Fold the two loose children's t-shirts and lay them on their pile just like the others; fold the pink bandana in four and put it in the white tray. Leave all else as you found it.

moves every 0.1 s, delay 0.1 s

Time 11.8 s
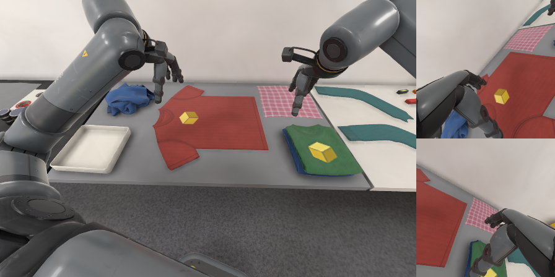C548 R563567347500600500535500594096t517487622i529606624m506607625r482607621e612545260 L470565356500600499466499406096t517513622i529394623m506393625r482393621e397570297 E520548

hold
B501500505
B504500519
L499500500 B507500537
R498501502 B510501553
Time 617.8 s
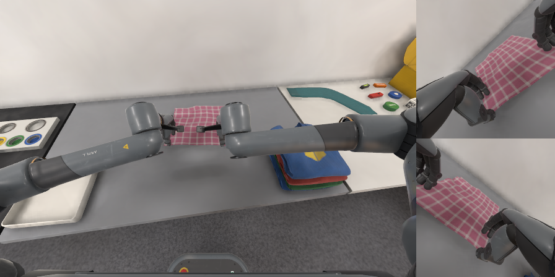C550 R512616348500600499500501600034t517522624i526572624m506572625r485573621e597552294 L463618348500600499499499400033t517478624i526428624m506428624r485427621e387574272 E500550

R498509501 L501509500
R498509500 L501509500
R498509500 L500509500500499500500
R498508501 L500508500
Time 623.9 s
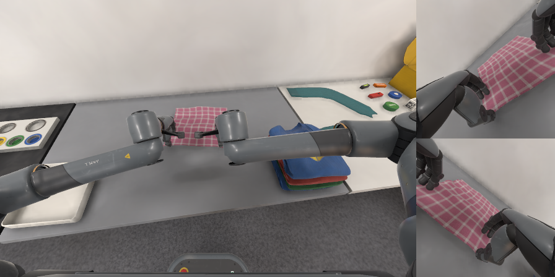C550 R511618348501600506500494600036t517520624i526573625m506573625r485573621e597555294 L463620349500600507500507400035t517479623i526427624m506427625r485427621e387576270 E500550

R499508496 L501508499
R499507496501500500500 L501507499
R500508496 L500509499500501500500
L500508500t501501501
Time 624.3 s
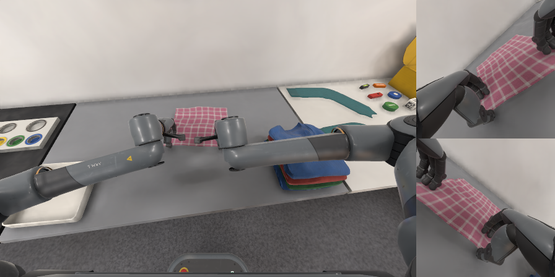C550 R511620347500600508500492600034t516522623i526573625m506573625r485573621e597557294 L463621349500600507500507400035t516478623i526427624m506427625r485427621e387578270 E500550

R500507499 L499507500500500500500
R500506500500500500500t501496501
R500505500i500499500m500499500r500499500 L500506500t501501501i500501500m500502500r500502500
L500506501t501498500m500501500
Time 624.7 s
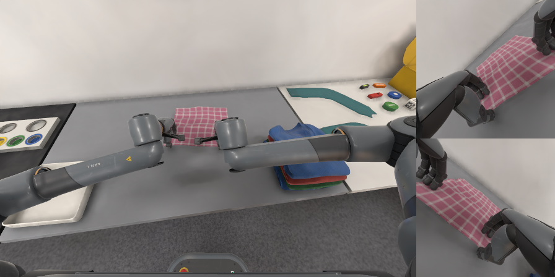C550 R511620347500600508500492600033t516524623i526573625m506573625r485573621e597557294 L463621349500600507499507400034t516478623i526427624m506427625r485427621e387577270 E500550

R500505501t501498501i500498500m500498500r500498500 Lt502492498i500505499m500503499r500503500
Rt501502500i500498500r500498500 L499505501t503482496i499510498m500505498
R500505501t501510498i500494499m500497499r500496500 L499505502t503477494i499512497m500507498r500503500
R500505501501500500500t502520495i499489497m500495498 L499503503501500500500t503478493i499512497m500507498
R500504502t503526492i499487496m500493497r500496500 L500502502502500500500t502484494i499510498m500507499r501506500
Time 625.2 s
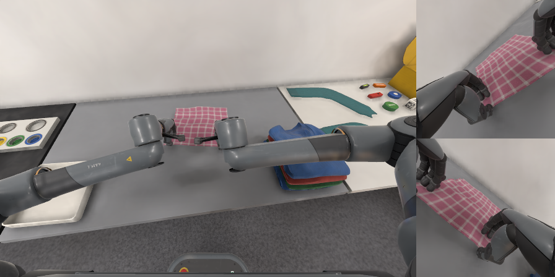C550 R511620347500600508500492600031t516524623i526571625m506571625r485571621e597557294 L463622349500600507499507400018t517467621i525434623m506431623r485430621e387578270 E500550

Rt503524491i499487496m500492498r500495500 L500502501t500497500i500503500m500504500r501506500
R500501501501500500500t502517493i499490497m500493498r500495500 L500503501t498518507i501492503m500497502r500501500
Rt502512495i499491497m500494499r500495500 L500505501i501493503m500497502r500500499
R500503501501500500500t501507498i499492498m500495500r500496500 L500506501501500500500t499513505r500501500
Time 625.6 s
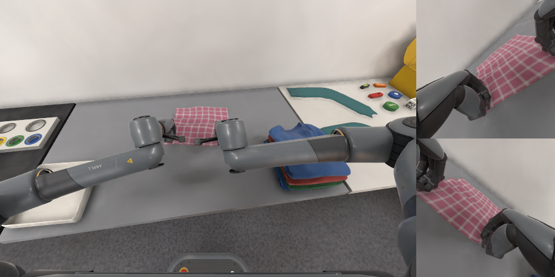C550 R511621347500600509500491600000t518549616i525558621m506562622r486565621e597558294 L463622349500600509499509400000t518456619i525442622m506438622r486436621e387578269 E500550

R500503502t501502500r500496500 Lt499508503m500499501r500505500
R500503502501500500500t501500501i500494499r500496500 L499507499t500500501i500503499m500501500
R500503502501500500500t501499502m500498500r500496500 L499507500500500500500t501492497i499509497m500504498
R500504502501500500500i500495499 L499506501t502483493i499514495m500507497r500502500
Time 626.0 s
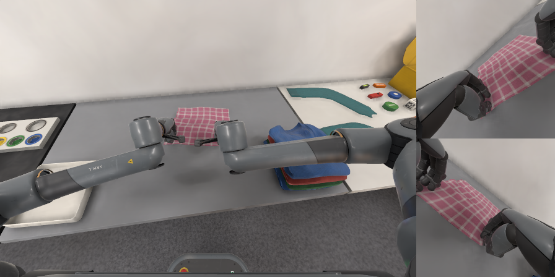C550 R510621348500599511500489599000t518551616i525557622m506559622r486560621e597559294 L463622350500599511499511401007t518459621i525435625m506435624r486438621e387578269 E500550

R500504503501500500500t502510496i499489496m500495499r500498500 L499506502501499501500t503477489i499516494m500509497
R501504503501500500500t504516492i499486495m500493498r500498500 L500504502502500501500
R501504502502500500500t504517491i499485494 L500504502502500500500m500505499r500501500
R500501501500500500500m500493497r500498500 L500501501499500500500t500512506i500496503m500498503r500504500
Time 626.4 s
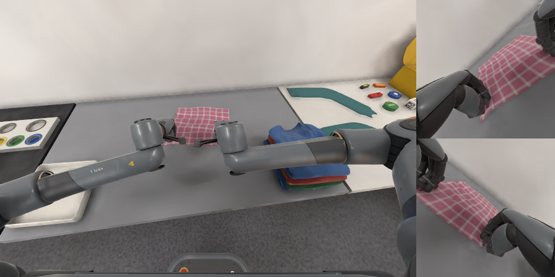C550 R510621348500599514500486599000t517550618i524556623m506557623r487556621e597559294 L463623350500599514499514401000t517450618i524443622m506443622r486440621e388579269 E500550

R500501501498500500500t504517491i499485493m500492497r500498500 Lt500510506i500498503m500500503r500505500
R500501501i499484493 Lt500508505i500500502m500501502r500505500
Lt500503503i500504501m500504501r500505500
Rr500499500 Lt500501502i499506500m500505500r500505500
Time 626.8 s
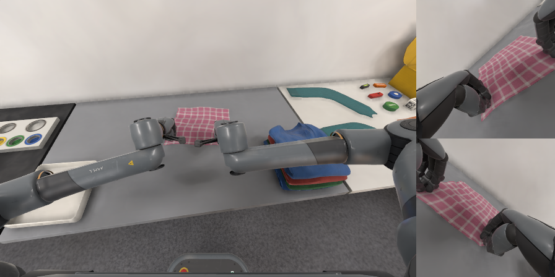C550 R510621348499599514500486599000t516551618i524556623m506557623r487554621e597559293 L463622350500599513499513401000t517454622i525441625m506443624r487445621e387579268 E500550

Rt504517491i499483493 Lt500500502i499507500m500505500r500505500
Rm500491497 Li499509499m500506500r500505500
Rm500491496r500499500 Li499510497m500507499
Rt505518490i499482492 Lt500495498i499510497m500504498
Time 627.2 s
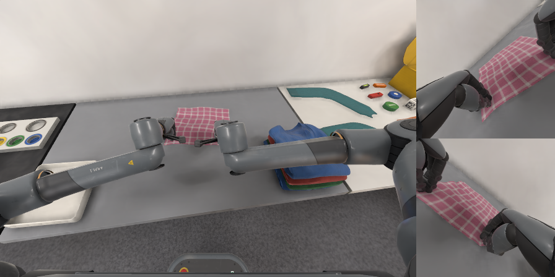C550 R510621348500599514500486599000t516551618i524556624m506557624r487553621e597559294 L464621351500599514499514401000t517454624i524443627m506446626r487451621e387579269 E500550

Rm500491496r500499500 Lt502479492i499516494m500507496
Lt505466484i498523490m500510494
Rr500499500 Lt506463480i498524488m500512493
Rt503512494i499486494m500493497r500501500 Lt505473487i498519492m500508495r500498500
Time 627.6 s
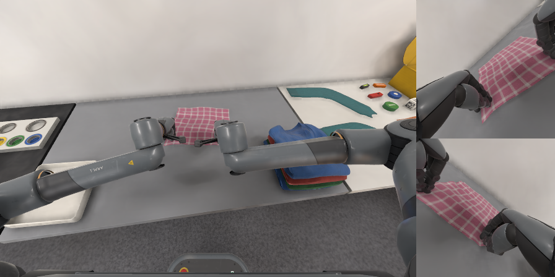C550 R510621348499599514500486599000t516551618i524556624m506556624r487552621e597559294 L464621351500599513499513401000t516453624i524447626m506448625r487453621e387579269 E500550

R500501501t502498501i500495498m500497499r500504500 L499504500t503493496i500506497m500501498r499493500
Rt500486505i500501501m500501501r499506500 Lt502509500i500497499m500495500r499492500
Rt500484505i500502501m500502501 Lt501512501i500496499m500495500r499492500
Rt501484505i500503501m500503501 Lt501511501i500497499m500495500
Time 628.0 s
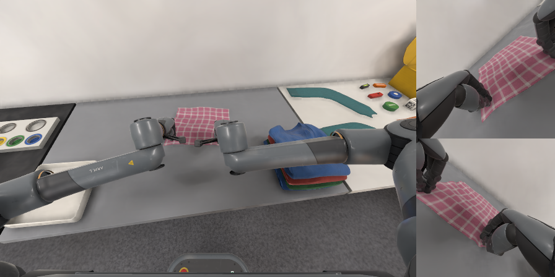C550 R510621348500599514500486599000t516548620i524556624m506556624r487555621e597559294 L464622350500599513499513401000t516453623i524445626m506446625r487447621e388579269 E500550

Rt501486504 Lt500511502m500498500r500497500
Rt500486503i500501500 Lt500511502
Rt500485503i500501500m500502500r500502500 Lt500513502i500499500m500499500r500498500
R500504500t500484502i500502500m500503500r500503500 Lt500515502i500498500m500498500r500497500
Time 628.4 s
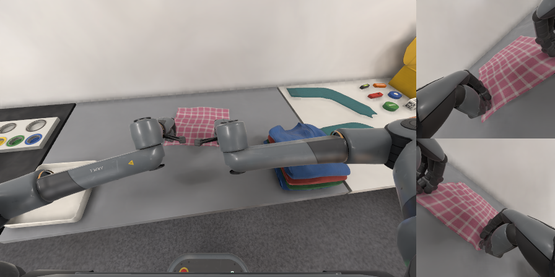C550 R510620349499599514500486599004t518538623i525559625m506559625r486558621e597559294 L464622351500599513499513401000t517459622i524442625m506442625r486442621e388579269 E500550

Rt499486502m500502500 L499503500t499515502
R500504501t499484501i500505500m500504500r500505500 Lt499517502i500496500m500495500r500496500
R500504501498500499500t499487501i500502500m500502500r500502500 L500503500t499515502m500497500
R501503501t499484501i501506500m500506500r499506500 L500502500498499500500t499517501i501494500m500494500r500495500
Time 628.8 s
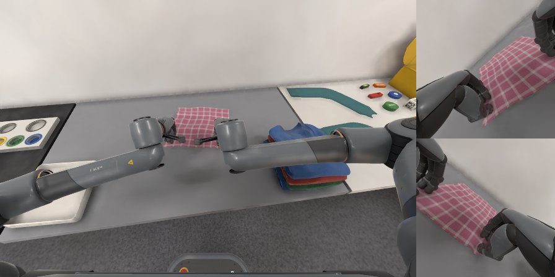C550 R510619349499599514500486599015t517530624i525561625m506561625r486562621e597559294 L463621351500599513499513401011t518467623i525440625m506440624r486439621e387579269 E500550

R501502501498500499500t500489501i500503500m500502500r500502500 L500502501497499500500t499514501i500497500m500497500
R500501502498501500500t500487500i501507500m500506500r499507500 L500500502497500500500t499515500i501494500m500494500r499494500
R500500503498501500500t500493500i500502500m500502500r500502500 L500499502i500497500m500496500r500496500
R500497505498500500500t500491499i501506500m500507500r499507500 L499496504498500500500t500511500i501494500m500494500r499494500
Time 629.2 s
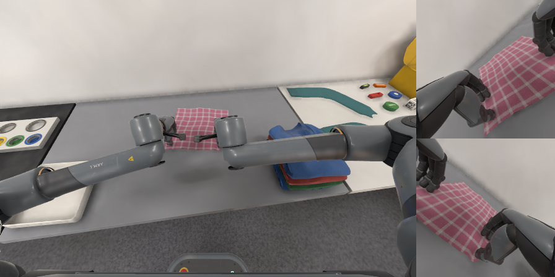C550 R510619350500599511500489599032t517518624i525566625m506566625r486566621e596558294 L464621351500599510500510401030t517481623i525434625m506434624r486434621e388578270 E500550

R500493506498500500500t500496499i500503500m500504500r500503500 L500493506498500500500t500506500i500495500m500495500
R500492507498500500500t500500499i501507500m500507500r499507500 L501492507498500500500t500498500i501493500m500494500r499494500
R501493508498500500500t500505500r500504500 L501494508498500500500t500494500m500495500r500495500
R500494509t500503500i501506500m500506500r499506500 L501495509498500500500t500495500i501495500m500495500r499494500
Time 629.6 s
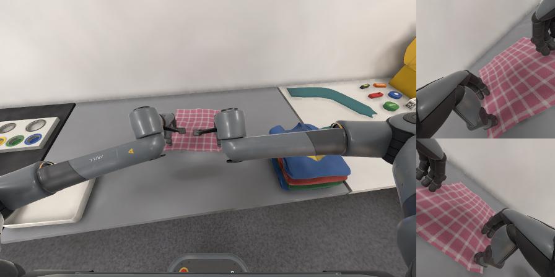C550 R510617352500600507500493600044t517512623i526572625m506572625r485572621e595556295 L463619353500600507500507400045t516490623i526428625m506427625r485428621e389577272 E500550

R500496510498500500500t500503501m500503500r500503500 L501497509i500496500m500496500
R500499511t500497500i501505500m500506500r499506500 L501498510499500500500t500502500i501495500m500495500r500495500
R500500511499500500500t500499500i500502500m500502500r500502500 L500500511499500500500t500501500i500498500m500498500r500498500
R501500513499500500500t500494500i501506500m500506500r499506500e495496504 L501500511499500500500t500505500i501494500m500494500r499494500
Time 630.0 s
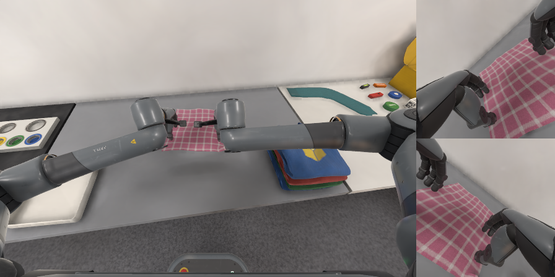C550 R510615356500600504500496600047t517515624i526578625m506578625r485578621e594555296 L464617357500600505500505400047t516485623i526422625m506422625r485421621e391576275 E500550

R500500515t500499500i500501500m500501500r500501500 L501500513499500500500t500501500i500498500m500498500r500498500
R500501516499500500500t500494500i501506500m500506500r499506500 L501501514499500500500t500507500i501494500m500493500r499494500
R501501517t500498500i500502500m500502500r500502500 L501502515499500500500t500502500i500499500m500499500r500499500
R501501516499500500500t500493500i501507500m500507500r499507500 L500501514t500507500i501494500m500494500r499494500
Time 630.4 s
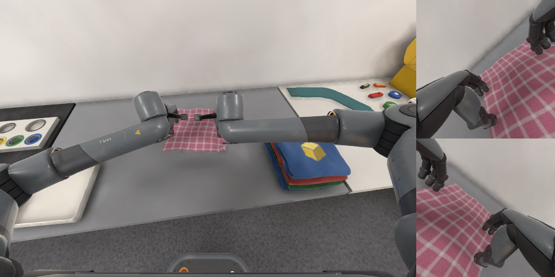C550 R510615362500600503500497600055t517511624i527582625m506583625r484583621e592554298 L464617363500600503500503400055t516489623i527417625m506417625r484417621e394576279 E500550

R501501514t500498500i500502500m500502500r500502500 L501501512t500501500i500499500m500499500r500499500
R501501511t500495500i500505500m500505500r500505500 L501501509500500500500t500505500i500495500m500495500r500495500
R500501507 L500501506499500500500
R500501504 L500501504
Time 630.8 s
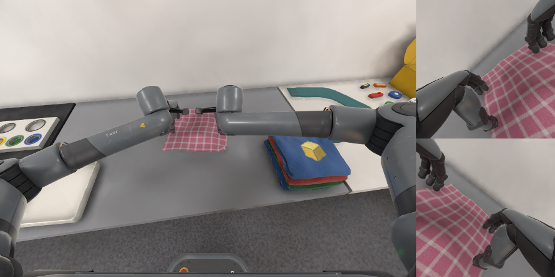C550 R511616368500600502500498600065t517506624i527587625m506588625r484588621e590554299 L465618368500600502500502400063t516493623i527413625m506413625r484413621e396576281 E500550

hold
hold
hold
R500500499 L500500499
R499501496 L501501496
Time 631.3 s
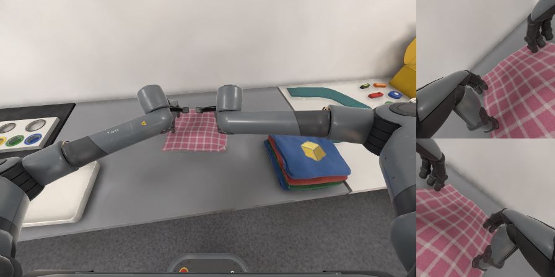C550 R511616370500600502500498600070t517504624i527590625m506590625r484590621e589554299 L465618369500600501500501400069t516496623i527411625m506410625r484410621e397576282 E500550

R499501492 L501502493
R499502490 L502502491
R498503490 L502503490
R498504492 L502505493
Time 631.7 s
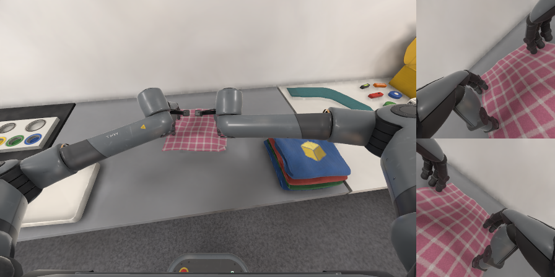C550 R510617366500600502500498600070t517504624i527590625m506590625r484590621e590555299 L465619366500600501500501400069t516496623i527411625m506410625r484410621e396577281 E500550

R499505495 L501506496
R500506498 L501505498
R500505499 L501504499
R500503500 L500504500
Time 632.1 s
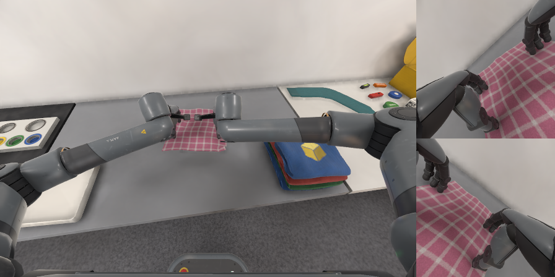C550 R510619364500600502500498600070t517504624i527590625m506590625r484590621e590556298 L466621364500600501500501400069t516496623i527411625m506410625r484410621e396578280 E500550

R500502500 L500503500
Lt501500500
R500501500 L500503500
R500501500
R500502500
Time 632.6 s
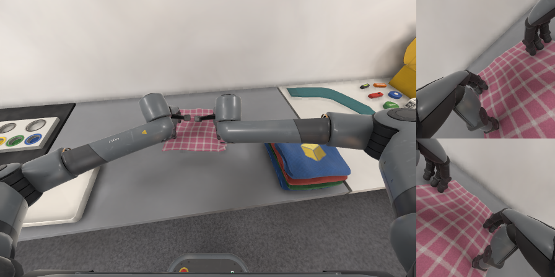C550 R510620364500600502500498600070t517504624i527590625m506590625r484590621e590557298 L466621365500600501500501400069t516497623i527411625m506410625r484410621e396579280 E500550

hold
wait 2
B498500501
B489500504
Ri500501500r500499500 B476500509
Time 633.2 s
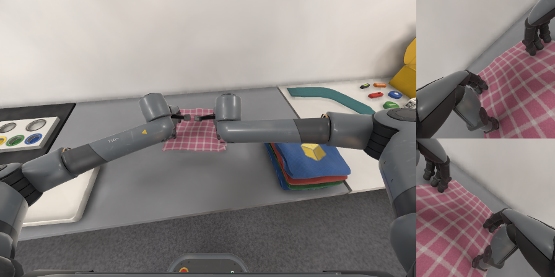C550 R510620364500600501500499600070t516504624i527590625m506590625r484590621e590557298 L466621365500600501500501400069t516496623i527411625m506410625r484410621e396579280 E500550

Rt501505500i500498500m500498500r500495500 L499502496t501501501 B464499516
Rt501510500i500496500m500496500 B454499521
R498501498t501512500i500494500m500495500 L497502498 B445499523
Rt501495500i500501500m500501500r500504500 Lt500501500 B440499523
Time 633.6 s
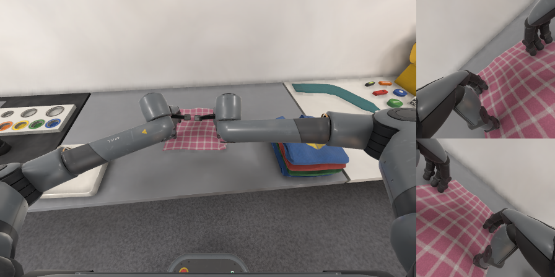C550 R510620364500600501500499600061t516511624i527588625m506588625r484586621e591557300 L466621365500600501500501400069t517496624i527411625m506410625r484410621e397578284 E500550

Rt501489500 L500503498t500499500i500501500m500501500r500504500 B438499525
R500502499t500486500 Lt500493500i500504500m500503500r500505500 B439498525
Rt500490499 Lt500487500i499508500m500504500 B442499523
Lm500504500r500504500 B448499520
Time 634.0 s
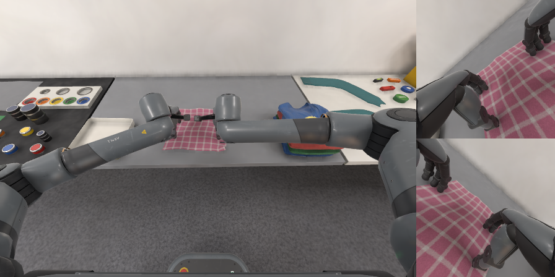C550 R510620365500600502500498600069t517504624i527589625m506590625r484590621e590557299 L466621365500600501500501400066t518494624i527412625m506411625r484413621e396579280 E500550

Li500506500m500505500r501506500 B457499515
Rt500503500 Lt499499499i500505500m500506500r501508500 B467499513
Rt500505501 Lt499508500i500498500m500502500r500499500 B480500507
R501502502 Lt499517499i501491500m500494500r499491500
